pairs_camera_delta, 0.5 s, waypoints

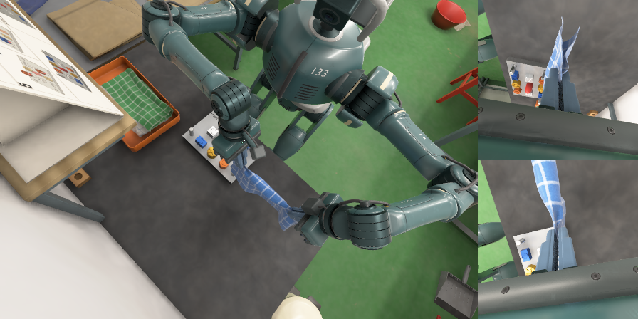R 4 6 638, 10 57 82, -69 63 -36, 4. L 137 133 611, -40 9 91, -68 63 -37, 3. Base. Camera 800, 16 -35 -92

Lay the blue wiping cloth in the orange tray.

R: position x=+0 y=+0 z=+0 grip=+1 | L: position x=+0 y=+0 z=+0 grip=+1 | base forward=-8 left=-81 turn_left=-0.3
